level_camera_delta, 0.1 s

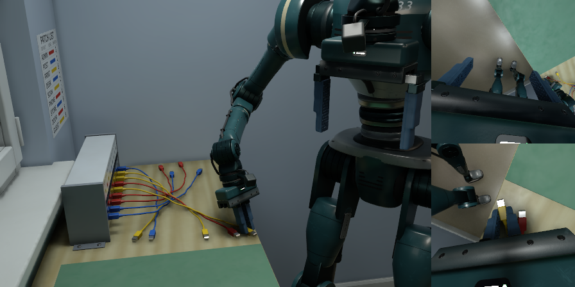R 61 599 1030, 24 94 -25, -73 0 -69, 14. L 191 189 573, 0 100 0, -73 0 68, 110. Base. Camera 615, -1 33 94, 100 4 0

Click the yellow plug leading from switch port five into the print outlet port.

R499490501500507500486 B500500500
